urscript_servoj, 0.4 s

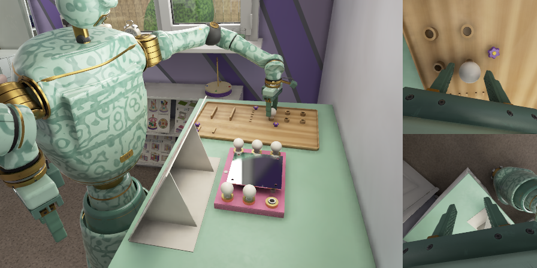R joints 141 77 -116 120 -117 121 100, 395 -373 281, 0 0 -100, -99 17 0, 53. L joints 107 78 -125 72 -99 74 -30, 428 612 53, 2 -1 -100, 0 -100 1, 58. Torso joints 273. Base. Camera 855 -509 700, -50 68 -54, 83 56 -7
servoj([2.4655, 1.3495, -2.0301, 2.0925, -2.0431, 2.1099, 1.7462]) # right
rq_move(132) # right
servoj([1.8610, 1.3687, -2.1753, 1.2566, -1.7289, 1.2847, -0.5221]) # left
rq_move(120) # left
set_torso([0.273])
set_base([0.000, 0.000, 0.0000])

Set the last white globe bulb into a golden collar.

servoj([1.8533, 1.3645, -2.1741, 1.2515, -1.7229, 1.2787, -0.5132]) # left
rq_move(213) # left
set_base([0.000, 0.000, -0.0004])
